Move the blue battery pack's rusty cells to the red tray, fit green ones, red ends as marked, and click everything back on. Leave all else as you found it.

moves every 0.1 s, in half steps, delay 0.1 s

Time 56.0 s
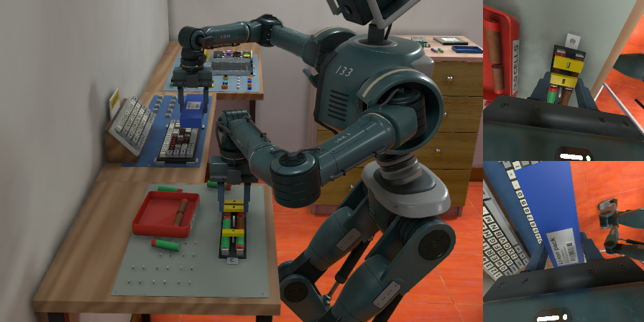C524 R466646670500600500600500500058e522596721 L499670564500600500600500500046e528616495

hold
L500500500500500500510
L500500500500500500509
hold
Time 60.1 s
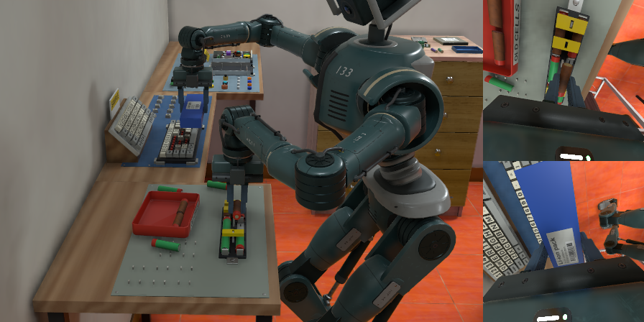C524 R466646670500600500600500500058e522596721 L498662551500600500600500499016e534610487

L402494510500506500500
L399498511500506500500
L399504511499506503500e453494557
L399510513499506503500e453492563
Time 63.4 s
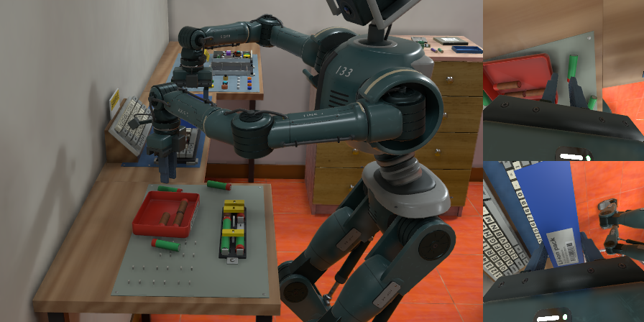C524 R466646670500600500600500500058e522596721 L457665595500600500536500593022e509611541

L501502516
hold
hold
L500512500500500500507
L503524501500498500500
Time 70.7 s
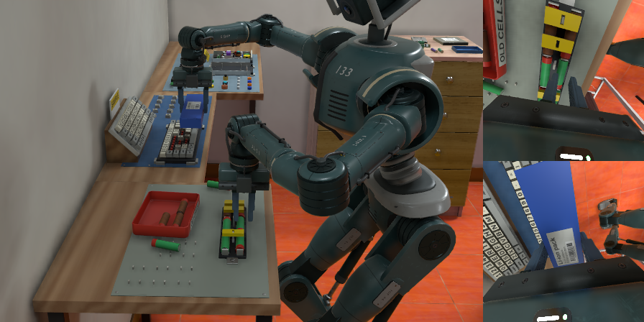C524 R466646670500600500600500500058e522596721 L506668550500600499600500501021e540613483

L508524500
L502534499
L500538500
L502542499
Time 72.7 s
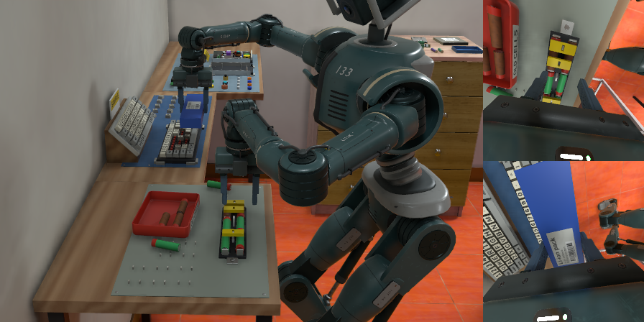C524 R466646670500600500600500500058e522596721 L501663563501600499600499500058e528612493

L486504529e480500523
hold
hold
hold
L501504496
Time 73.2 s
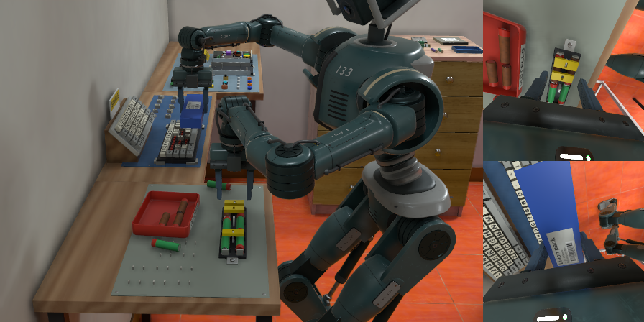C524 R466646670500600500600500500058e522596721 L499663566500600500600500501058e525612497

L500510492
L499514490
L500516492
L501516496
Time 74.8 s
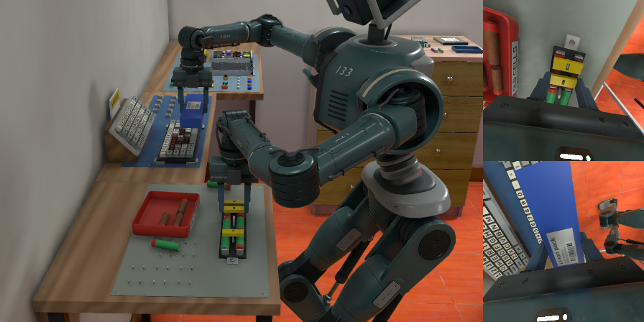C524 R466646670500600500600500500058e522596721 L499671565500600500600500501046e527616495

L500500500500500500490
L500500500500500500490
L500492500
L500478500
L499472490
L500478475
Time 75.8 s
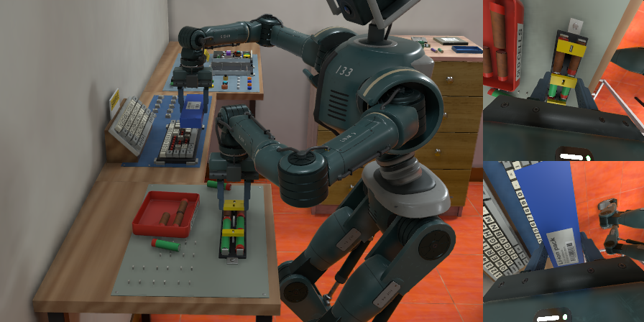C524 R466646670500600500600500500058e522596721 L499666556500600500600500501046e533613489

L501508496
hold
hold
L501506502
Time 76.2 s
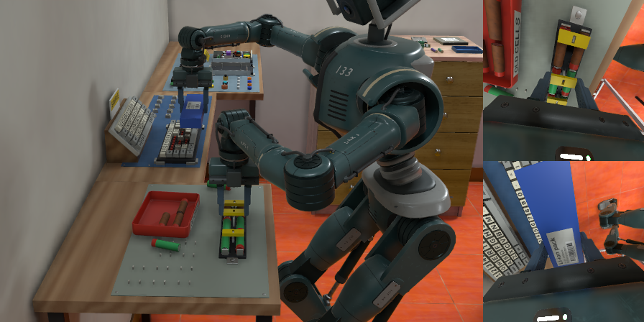C524 R466646670500600500600500500058e522596721 L500667555500600499600500501046e533614488

L501510502
L500512500
L500510500503500501500
L500510500
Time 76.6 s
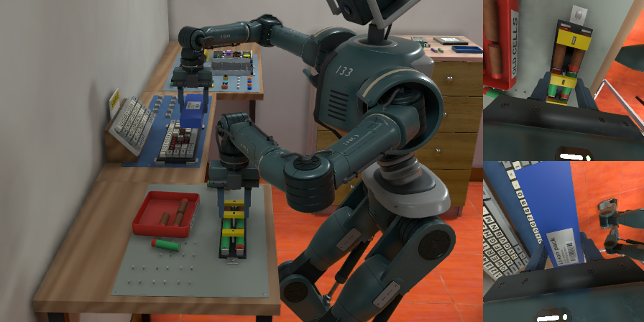C524 R466646670500600500600500500058e522596721 L500669555500600500600500500046e534615488

L498512501
L500520500
L500528500
L500530500499500498500
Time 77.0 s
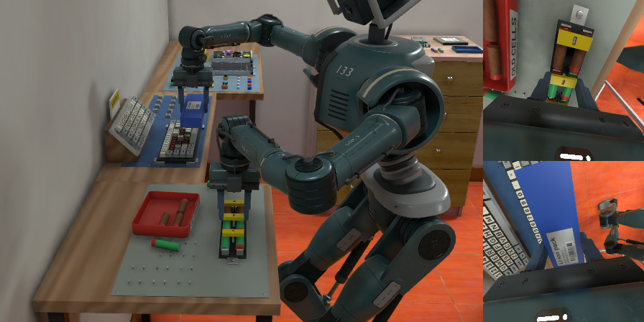C524 R467645670499600500600501500058e522596721 L499670555499600500600501500046e534616488

L500528500
L500514500
L500500500
L500498500
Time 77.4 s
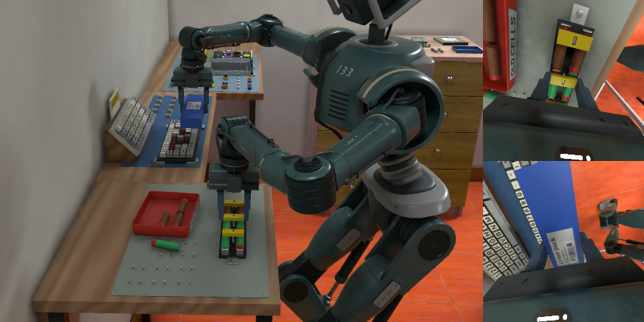C524 R466646670500600500600500500058e522596721 L499671555500600500600500500046e534616488

hold
hold
hold
L501498502500500500513
hold
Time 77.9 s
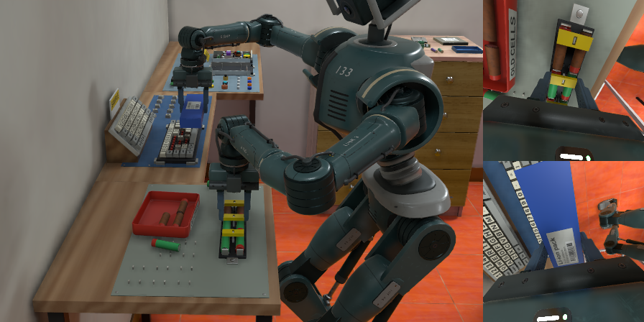C524 R466646670500600500600500500058e522596721 L499671555500600500600500500046e534616488

hold
hold
L499498498
L500484500
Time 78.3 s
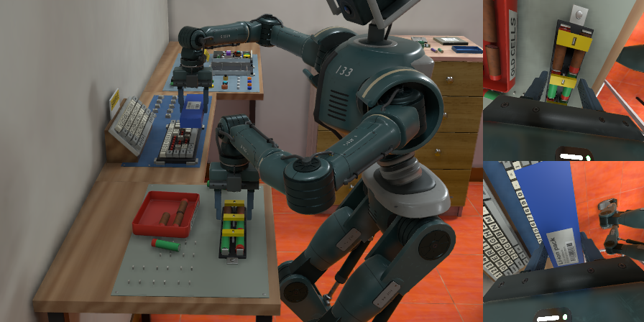C524 R466646670500600500600500500058e522596721 L500670555500600500600500500059e534615488

L499470503e497482497
L500466513e487476506
L501472529e478486517
L500482554e463494537
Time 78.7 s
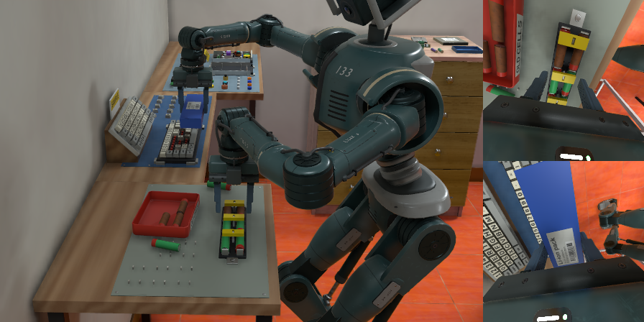C524 R466646670500600500600500500058e522596721 L499664557500600500600500500059e531612490

L497494572e455504552
L499512565e462508547
L500526546e477518534
L498530521501500502500e491518518
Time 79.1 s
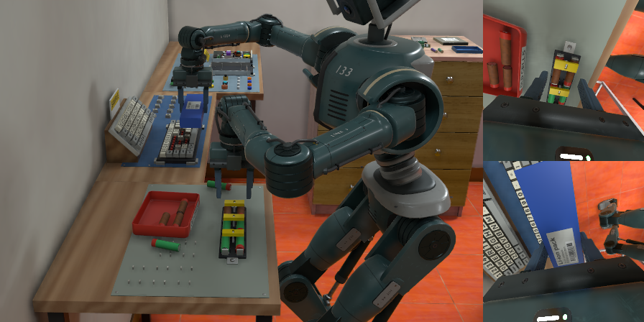C524 R466646670500600500600500500058e522596721 L499665570500600500600500500059e523614500

L500528506
L500522500
L500516500
hold
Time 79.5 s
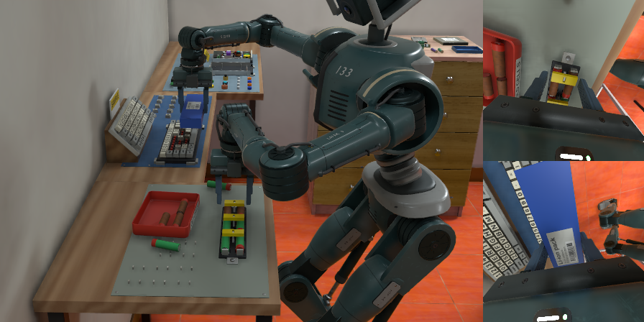C524 R466646670500600500600500500058e522596721 L499670572500600500600500500059e523616501

hold
hold
L500500500500500500460
L500500500500500500460
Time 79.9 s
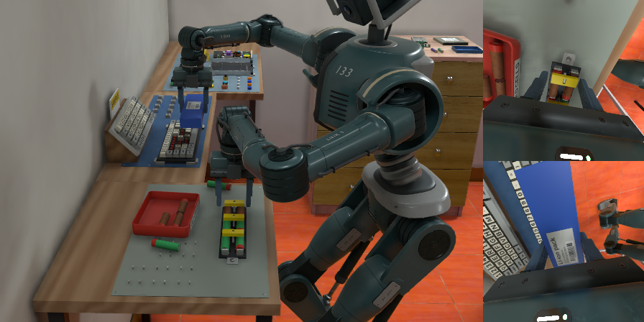C524 R466646670500600500600500500058e522596721 L499671572500600500600500500059e523616501

L500500500500500500460
L497500499500500500460
L497500499500500500490
L497500499501500502490
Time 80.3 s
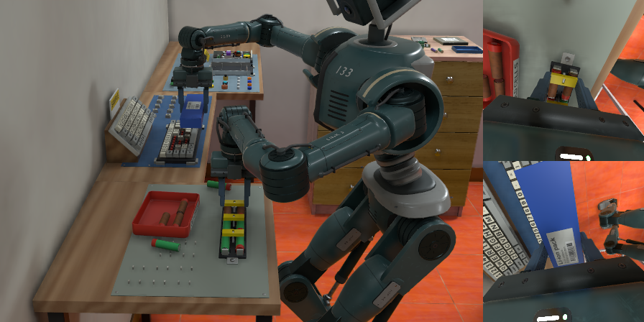C524 R466646670500600500600500500058e522596721 L500671572500600500600500500046e523616501

L498494501501500502490
L500486500
L500472500
L500458500
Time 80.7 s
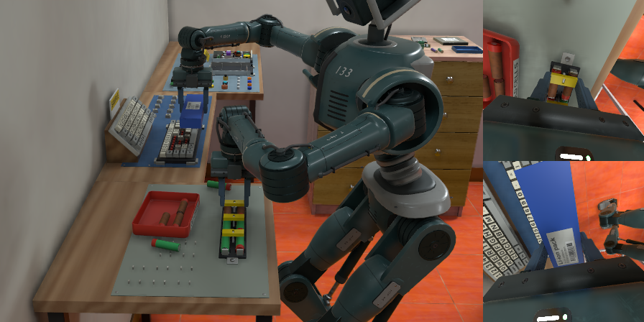C524 R466646670500600500600500500058e522596721 L500670572500600500600500500046e523615500

L503468482
L500488454
L500502425
L503508409499500498500
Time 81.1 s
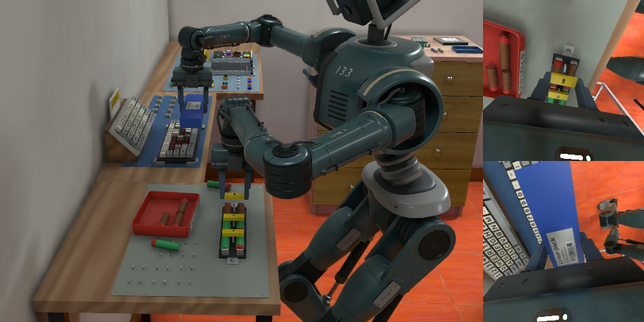C524 R466646670500600500600500500058e522596721 L499664565499600500600501500046e528613493

L502512411
L500514427
L500516452
L499520477
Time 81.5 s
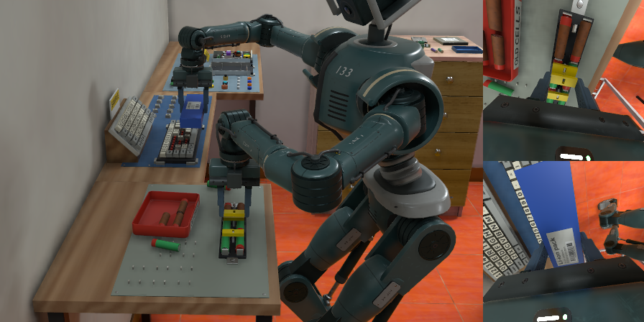C524 R466646670500600500600500500058e522596721 L500667548500600500600500500046e539613483

L501520496
L500516500
L500508500
hold
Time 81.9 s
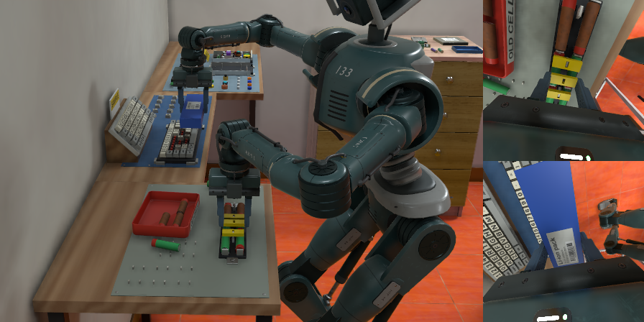C524 R466646670500600500600500500058e522596721 L500671546500600500600500500046e540615483

hold
L500500500500500500510
L500500500500500500509
hold
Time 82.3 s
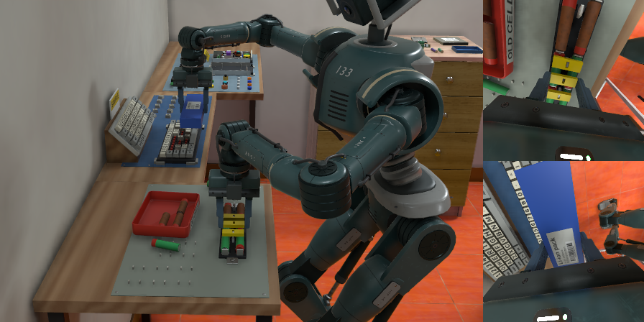C524 R466646670500600500600500500058e522596721 L500671546500600500600500500055e540615483

hold
L501498502
L501482502
L500468500
L500476500
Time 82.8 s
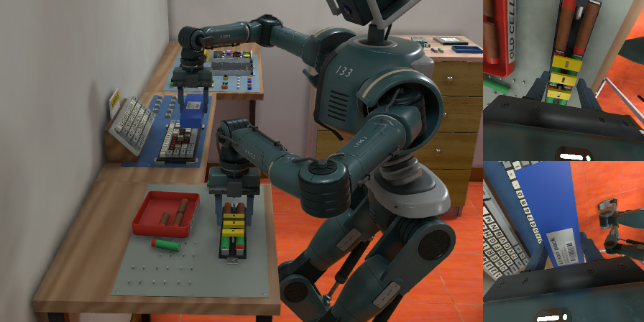C524 R466646670500600500600500500058e522596721 L500667547500600500600500500055e539613483

L500492500
hold
hold
L504496520500500500466e488494508
L507492544e471494522
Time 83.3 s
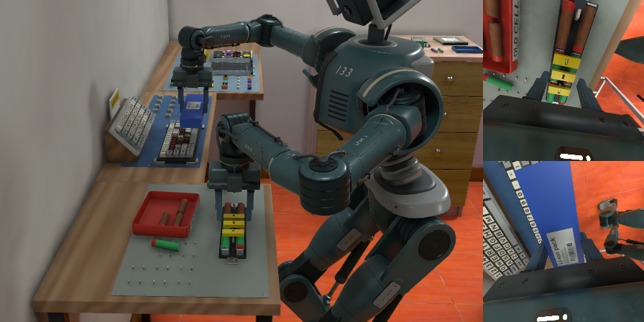C524 R466646670500600500600500500058e522596721 L500666548500600500600500500053e538612484

L511484568
L514484579
L514496573
L511512555
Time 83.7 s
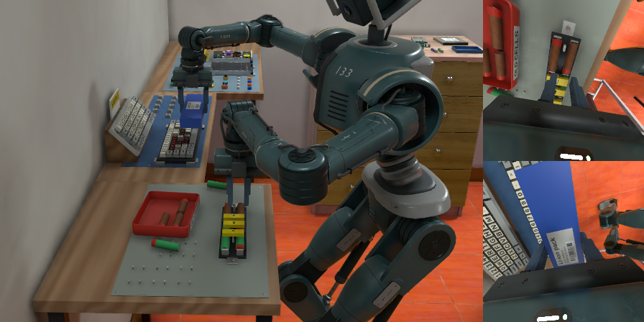C524 R466646670500600500600500500058e522596721 L503663563500600500600500500021e528613493

L507522529
L503526510
L500526500
L498526501
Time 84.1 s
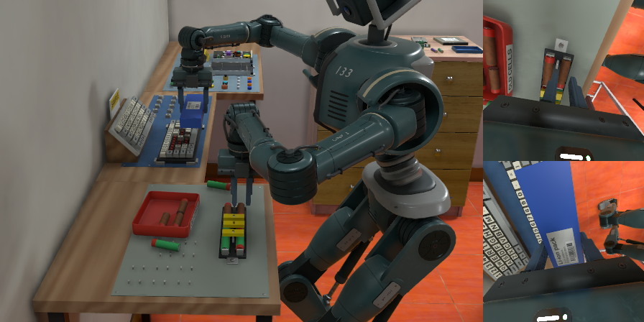C524 R466646670500600500600500500058e522596721 L504669567500600500600500500021e527616496

L500526500
L500524500
L499516498
L500510500
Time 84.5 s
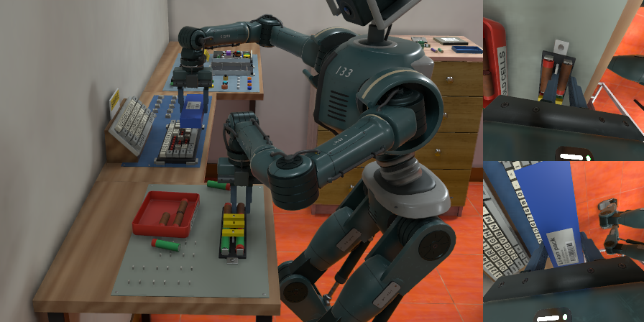C524 R466646670500600500600500500058e522596721 L504673567500600500600500500021e527618496

L500506500
hold
hold
hold
L500500500500500500479
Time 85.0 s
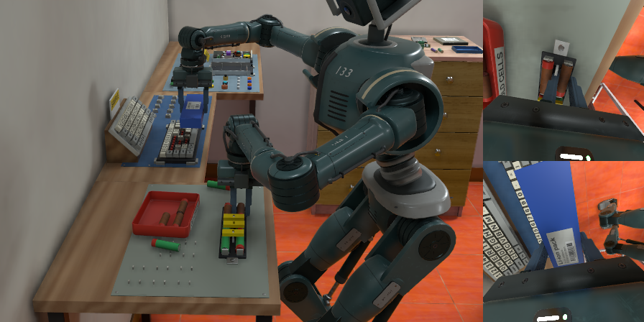C524 R466646670500600500600500500058e522596721 L504674567500600500600500500021e527618496

hold
hold
hold
L500494500
L500482500
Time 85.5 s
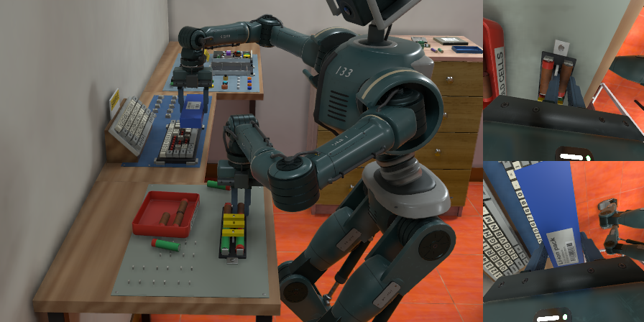C524 R466646670500600500600500500058e522596721 L504674567500600500600500500016e527618496

L500464500
L500444500
L480440504
L447454506500504500500
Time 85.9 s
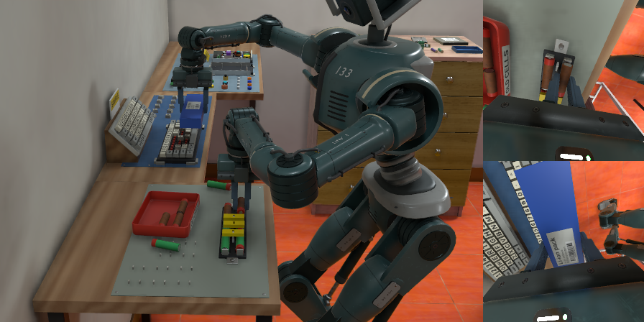C524 R466646670500600500600500500058e522596721 L503666567500600500600500500016e526614496

L413470510500506500500e471474534
L390484516500506500500e463476549
L378496517500508500500
L371506515500508500500
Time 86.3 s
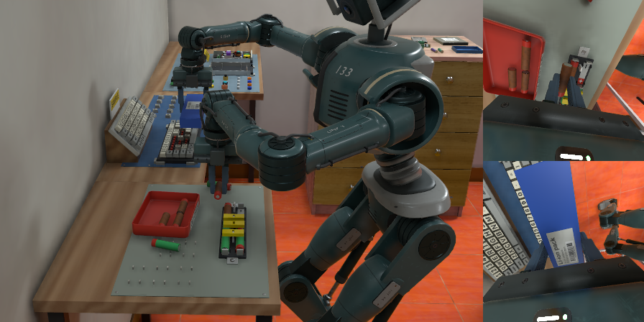C524 R466646670500600500600500500058e522596721 L484661570501600500600499496016e519610506

L385518513501506502500
L411528511499506503500
L444538507
L473542502501502502500
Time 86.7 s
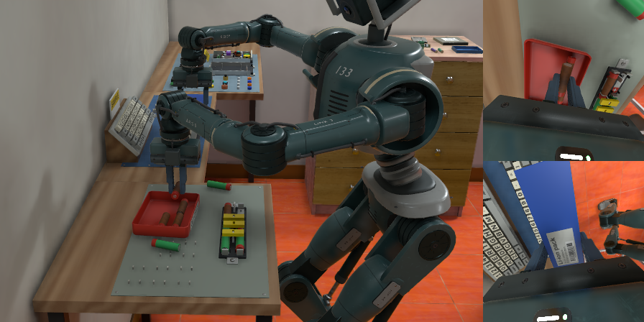C524 R466646670500600500600500500058e522596721 L462665572501600500600499491016e513611519

L494542500
L501534497
L502526499
L500516500
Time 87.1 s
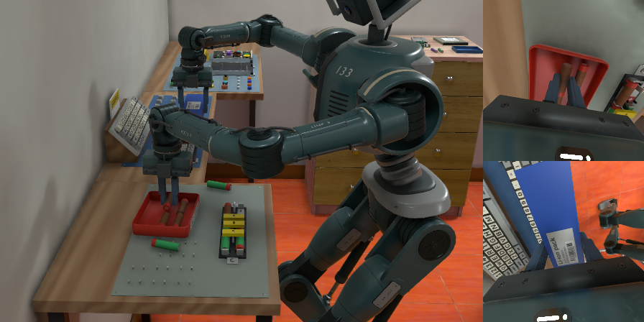C524 R466646670500600500600500500058e522596721 L460672572500600501600500491016e513614520

L500510500
hold
hold
hold
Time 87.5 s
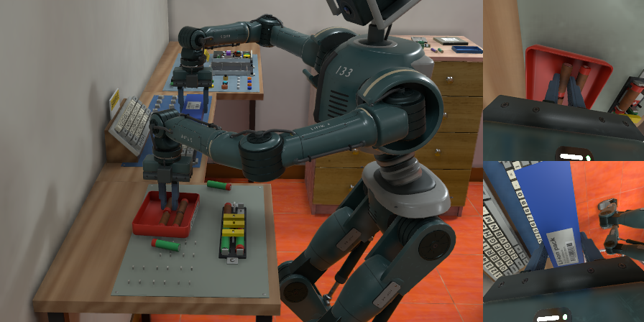C524 R466646670500600500600500500058e522596721 L460674572500600501600500491016e513615520

L500500500500500500510
L500500500500500500506
hold
hold
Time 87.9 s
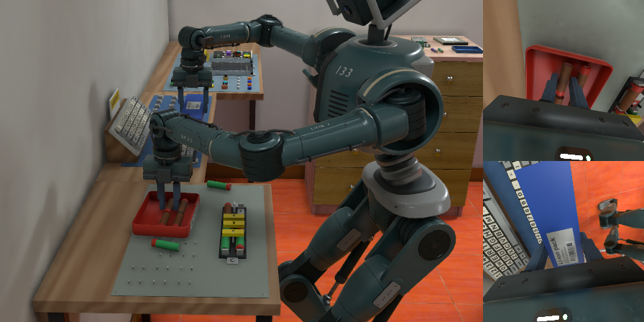C524 R466646670500600500600500500058e522596721 L460674572500600501600500491022e513615520

L500484500
L500454500
L510442512500486500500e497470497
L527452531500458500500e495474504
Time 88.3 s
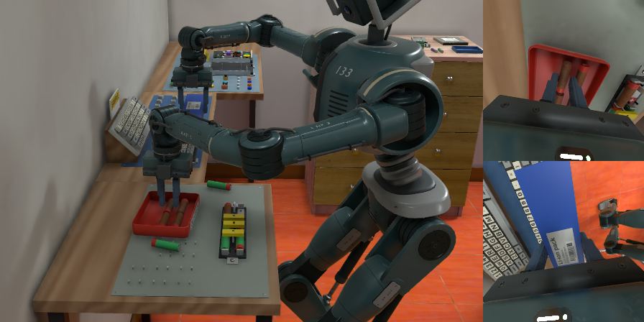C524 R466646670500600500600500500058e522596721 L460668573500600501600500492022e513612519

L545472551498434501500
L559486568499420503500
L568498575501412502500
L569504579503410501500
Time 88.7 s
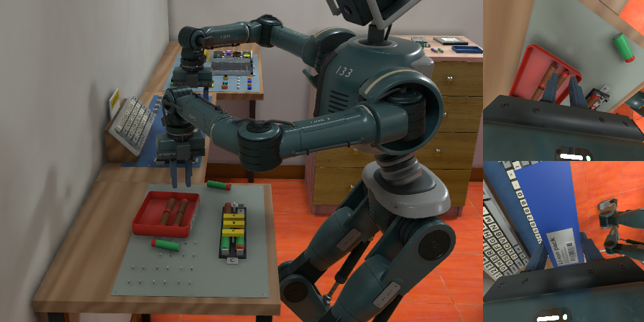C524 R466646670500600500600500500058e522596721 L470663585499600500591501540022e512612523

L565506574503412501500e493516538
L561508569500418500500e494512540
L551510557500432500500
L539508544500448500500
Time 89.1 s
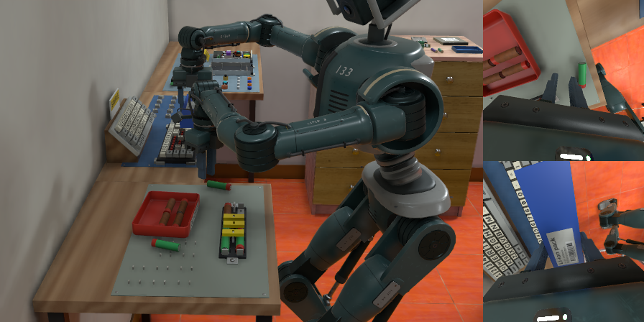C524 R466646670500600500600500500058e522596721 L483664598500600500556500583022e511614529

L524506528502466499500
L511502513502484499500
hold
hold
